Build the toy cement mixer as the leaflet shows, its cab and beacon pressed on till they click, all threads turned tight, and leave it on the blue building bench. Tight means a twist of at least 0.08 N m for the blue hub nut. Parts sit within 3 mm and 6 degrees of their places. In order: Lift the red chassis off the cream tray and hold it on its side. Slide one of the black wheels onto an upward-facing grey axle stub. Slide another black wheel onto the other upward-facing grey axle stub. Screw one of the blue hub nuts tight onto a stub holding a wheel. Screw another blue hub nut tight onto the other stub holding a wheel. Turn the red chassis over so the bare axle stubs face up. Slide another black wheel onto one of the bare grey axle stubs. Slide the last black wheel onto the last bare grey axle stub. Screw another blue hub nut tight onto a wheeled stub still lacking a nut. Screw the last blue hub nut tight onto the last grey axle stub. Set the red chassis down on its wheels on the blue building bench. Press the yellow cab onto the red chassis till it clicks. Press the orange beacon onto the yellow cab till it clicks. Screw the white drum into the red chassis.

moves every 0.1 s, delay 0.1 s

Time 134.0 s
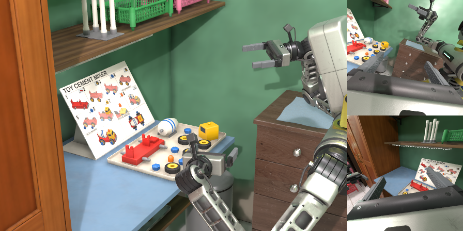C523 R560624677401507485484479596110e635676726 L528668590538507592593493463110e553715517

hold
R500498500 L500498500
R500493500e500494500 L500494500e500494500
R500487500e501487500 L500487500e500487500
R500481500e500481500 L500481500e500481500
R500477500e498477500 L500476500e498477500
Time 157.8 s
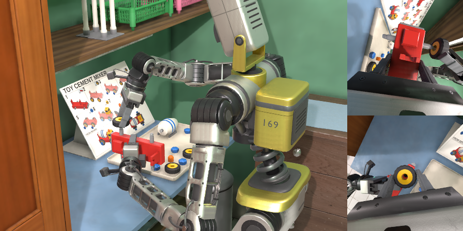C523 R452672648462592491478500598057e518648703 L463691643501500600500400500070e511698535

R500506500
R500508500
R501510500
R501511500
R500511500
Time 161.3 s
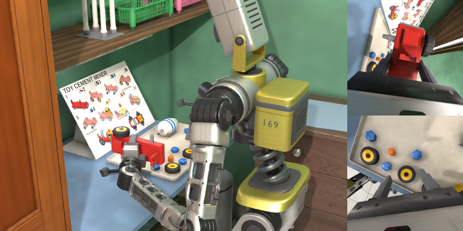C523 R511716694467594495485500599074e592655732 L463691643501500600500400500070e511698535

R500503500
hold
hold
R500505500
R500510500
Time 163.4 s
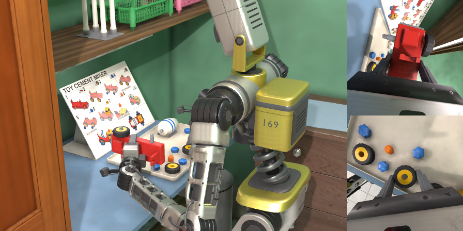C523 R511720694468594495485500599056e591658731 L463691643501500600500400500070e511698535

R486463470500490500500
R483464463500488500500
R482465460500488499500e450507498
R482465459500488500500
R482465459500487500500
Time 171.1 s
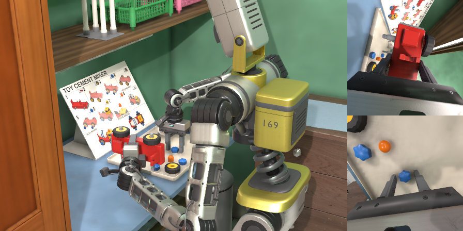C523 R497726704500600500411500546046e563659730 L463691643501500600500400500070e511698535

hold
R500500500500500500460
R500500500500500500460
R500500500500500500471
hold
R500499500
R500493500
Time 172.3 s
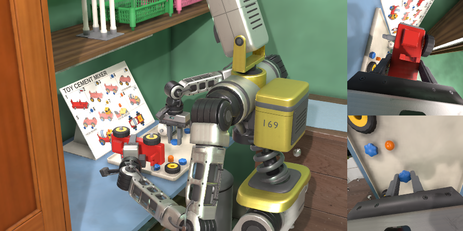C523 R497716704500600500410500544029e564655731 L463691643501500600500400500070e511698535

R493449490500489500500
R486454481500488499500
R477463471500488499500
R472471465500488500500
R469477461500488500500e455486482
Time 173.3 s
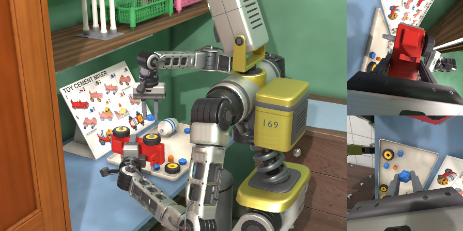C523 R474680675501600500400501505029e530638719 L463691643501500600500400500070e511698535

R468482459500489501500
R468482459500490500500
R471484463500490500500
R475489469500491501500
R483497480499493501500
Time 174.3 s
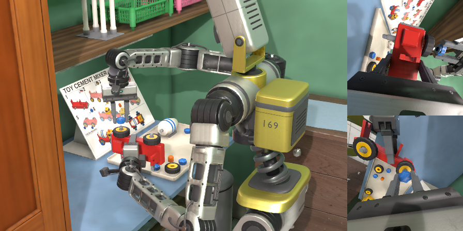C523 R452670648500600500402500478029e509628690 L463691643501500600500400500070e511699535

hold
R500503500
R500505500501500500500
R500505500
R500504500
R500504500
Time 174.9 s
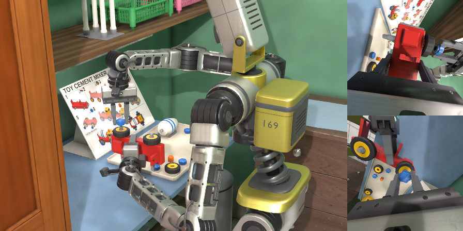C523 R452672648500600501402500478029e509628690 L463691643501500600500400500070e511699535

R500504501
R500504500
R500503500
R500503500
R500502500
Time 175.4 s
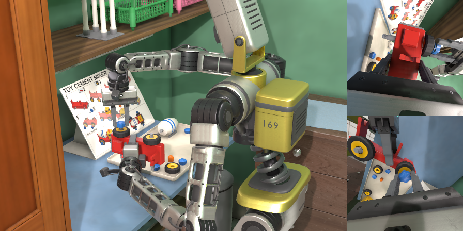C523 R452674648500600501402500478029e509629691 L463691643501500600500400500070e511699535

R500502500
R500501500500502500500
R500501500500512501500
R500501500501525501500
R500501500500539501500
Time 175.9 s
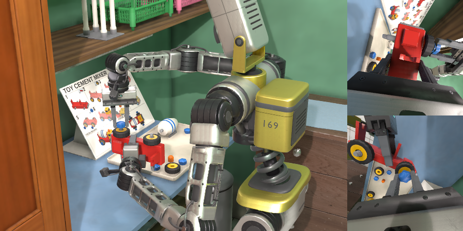C523 R452674648500600501400500490029e509630691 L463691643501501600500400501070e511698535

R500501499500547501500
R500501500500551501500
R500501500500552501500
R500502500500552501500
R500502500501552501500
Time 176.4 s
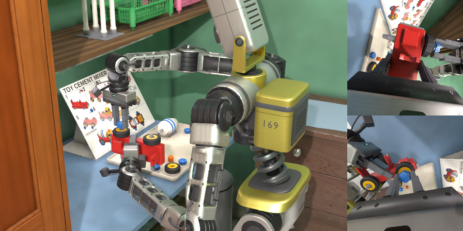C523 R452674648501600500428500570029e509630690 L463691643501500600500400500070e511699535

R499501500501553502500e499505500
R499501500501553502500
R500502500501552501500
R500502501501552501500 L501500500500500500500
R500502500501552501500
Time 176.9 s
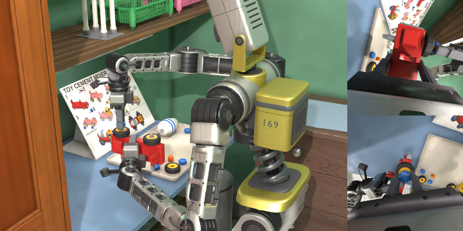C523 R452675648500600500524500597029e509632690 L463691643501500600500400500070e512698535

R500501501501552501500 L500499500
R500501501500552500500
R500501500500552500500
R500501500500552500500
R500501500500552500500
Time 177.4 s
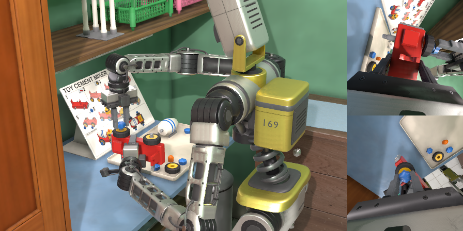C523 R452675648500600501589500545029e509632690 L463691643501500600500400500070e511698535

R500501501500552500500
R500501500500550501500
R500501500500543501500
R500500500500533500500
R500497500500519500500
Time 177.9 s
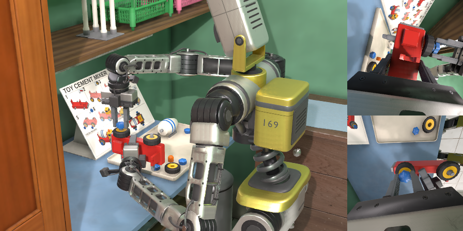C523 R452675648500600501592500462029e509633690 L463691643501501600500400501070e511698535

R500495500
R500495500500501501500
hold
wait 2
R500500500500500500500
hold
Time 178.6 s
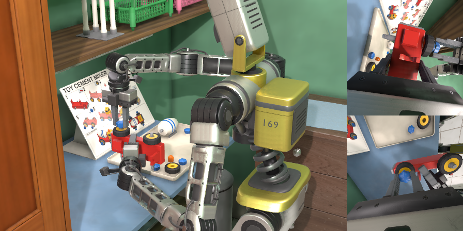C523 R452674648499600501588501452029e509633690 L463690643501499600501400499070e511698535

hold
hold
R500499500500500500511
hold
hold
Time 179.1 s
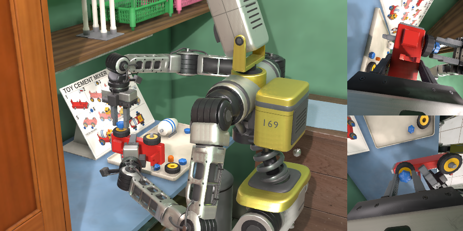C523 R452674648499600501587501452040e509633690 L463691643501500600500400500070e511698535

R501499500500491500500
R500499500500477499500
R500500500500463499500
R500501499500453499500
R500501500500448500500
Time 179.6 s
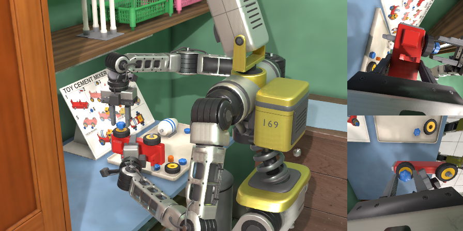C523 R452674648500600501598500480040e509632690 L463691643501500600500400500070e511698535

R500501500500447500500
R500501500500447500500
R500501500500446499500
R500501500500446499500
R500501500500446500500
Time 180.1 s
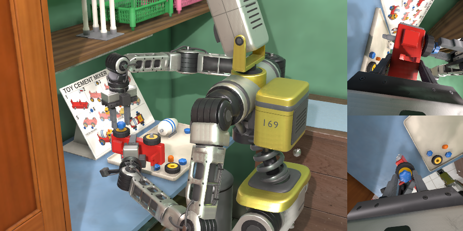C523 R452674648500600501572500570040e509631690 L463691643501500600500400500070e511698535

R500501500500446500500
R500501500500447500500
R500500500500447500500
R501500500501446499500
R501500500501446499500
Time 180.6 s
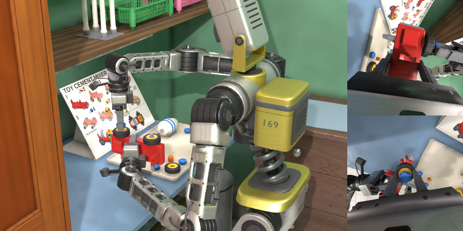C523 R452675648499600501481499598040e509630691 L463691643501500600500400500070e511698535

R500500500500446499500
R500500501500447500500
R500500500500447500500
R500500500500446499500
R500500500500446499500
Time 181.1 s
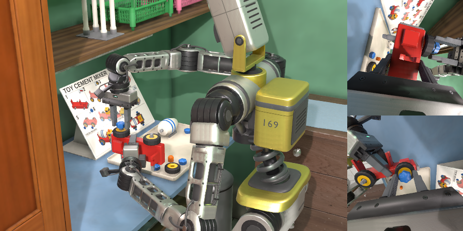C523 R452675648499600501408499539040e509629691 L463691643501500600500400500070e511698535

R500500500500446500500
R500499500500446500500
R500499500500447499500
R500500500500447499500
R500501499500446499500
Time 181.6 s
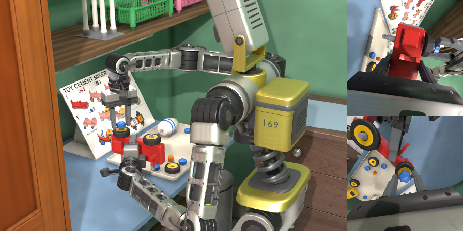C523 R452675648499600501417500444040e509628691 L463691643501500600500400500070e511698535

R500500500501446499500
R500500500501453500500
R501500500500462500500
R500500500500476500500
R500500500500490500500
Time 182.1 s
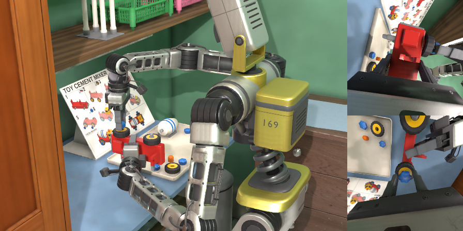C523 R452675648499600501491501400040e509628691 L463691643501500600500400500070e511698535

hold
R500500500500500500486
hold
hold
R500500500500509500500e500504500
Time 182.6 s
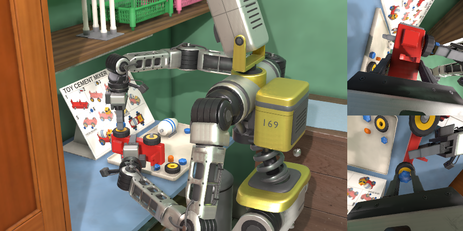C523 R452675648499600501500501400030e509628691 L463691643501500600500400500070e511698535

R500500500500523500495
R500500500500537500500
R500500500499547501500
R500500500499552501500
R500500500499554501500
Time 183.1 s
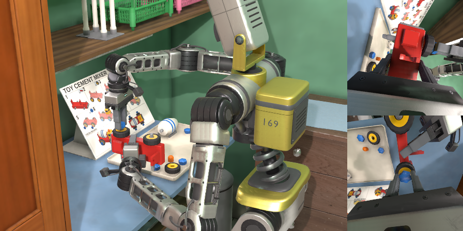C523 R452675648500600501453501412029e509629691 L463691643501500600500400500070e512698535

R500500499500554501500
R500500499500554501500
R500500500500554501500
R500500500499554501500
R500500500500554502500
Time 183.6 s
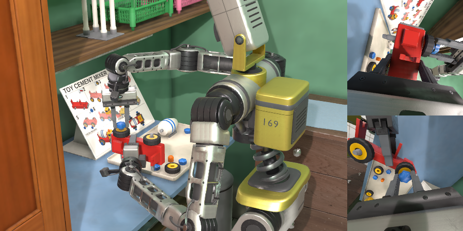C523 R452675648501600501400501501029e509629690 L463691643501500600500400500070e512698535

R500500500500554502500
R500501500500553501500
R499501500500554501500
R499501500501554501500
R500500500501554501500e500505500
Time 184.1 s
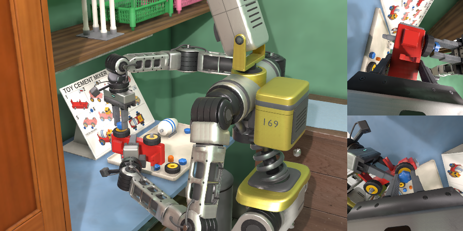C523 R452675648501600500438500579029e509630691 L463691643501500600500400500070e512698535

R500500500501554501500
R500500501501554501500
R500500500501554501500
R500501500501554501500
R500501500501554500500
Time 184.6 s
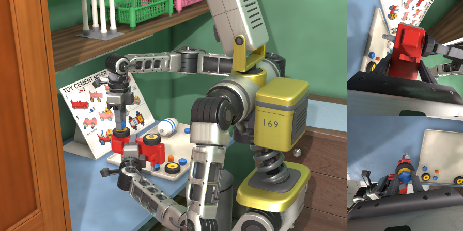C523 R452675648500600500532500595029e509631691 L463691643501499600500400499070e512698535

R500500500500554500500
R500500500500554500500
R500500500500554500500
R500500500500554500500
R501500500500554500500
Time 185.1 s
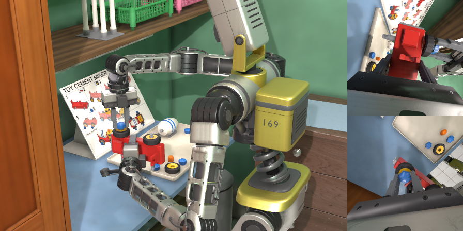C523 R452675648500600501597500525029e509632690 L463691643501500600500400500070e511698535

R501500500500548501500
R500500500500538501500
R500500500500524500500
R500500500500510500500
hold
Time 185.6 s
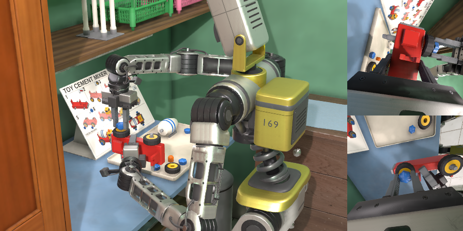C523 R452675648500600501587501452029e509633690 L463691643501500600500400500070e511698535

hold
R500500500500500500511
hold
hold
hold
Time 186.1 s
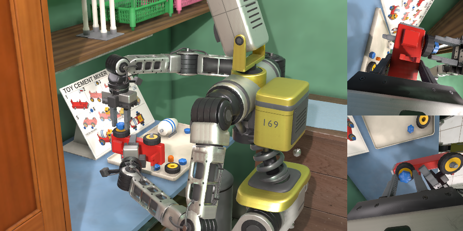C523 R452675648500600501587501450040e509633690 L463691643501500600500400500070e511698535

R500500500500496500500
R500500500500484500500
R500500500500471500500
R500500500500458499500
R500500500500450499500e500500500
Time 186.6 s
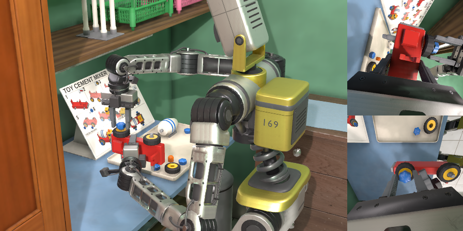C523 R452675648499600501598501478040e509632690 L463691643501500600500400500070e511698535

R500500500500447500500
R500500500500446500500
R500499500500446499500
R500500500500446499500
R500500500500446500500
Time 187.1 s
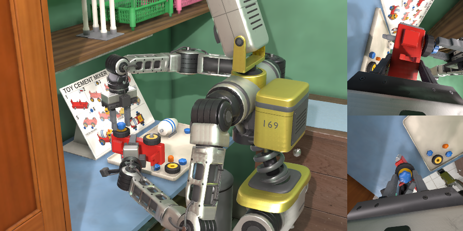C523 R452675648500600501573499569040e509632690 L463691643501500600500400500070e511699535

R500500500500446500500
R500499500501446500500
R500500500500446500500
R501500500500446499500
R501500500500446499500
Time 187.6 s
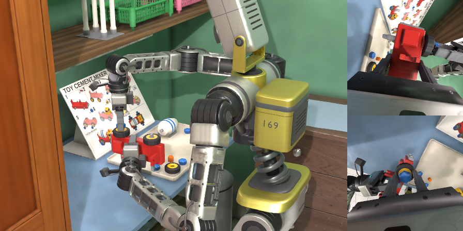C523 R452675648500600501482499598040e509630691 L463691643501500600500400500070e511699535

R500500499500446500500
R500500500500446500500
R500500501500446500500
R500500500500446499500
R500500500501446499500
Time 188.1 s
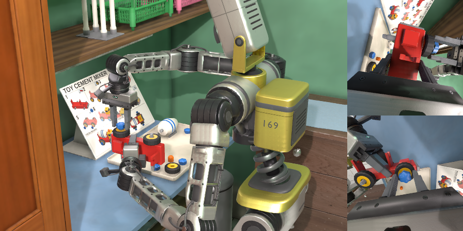C523 R452676648499600501408499539040e509630691 L463691643501500600500400500070e511699535

R500499499501446500500
R500499500500446500500
R500500500500446499500
R500501500500446499500
R500500500500446499500
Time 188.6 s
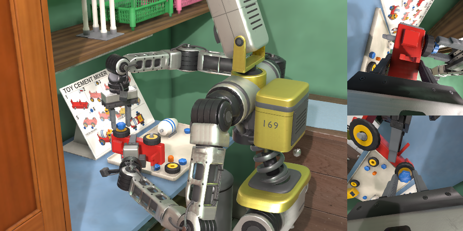C523 R452675648500600501417500444040e509629691 L463691643501500600500400500070e511699535

R500500500500446499500
R500500500500449499500
R500500500500457500500
R500500500500468500500
R500500500501483500500
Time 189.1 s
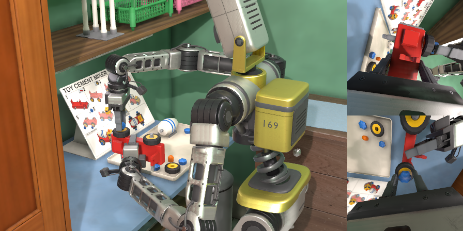C523 R452675648500600501491501400040e509629691 L463691643501500600500400500070e511699535

hold
R500500500500499500500
R501500500500500500486
hold
hold
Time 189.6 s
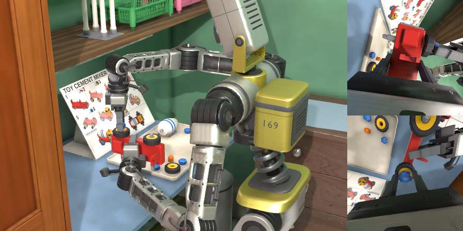C523 R452675648500600502501502400030e509628691 L463691643501500600500400500070e511699535

R500500500
R500500500500504500500
R500500500499516500495
R500500500499530501500
R500500500500542501500
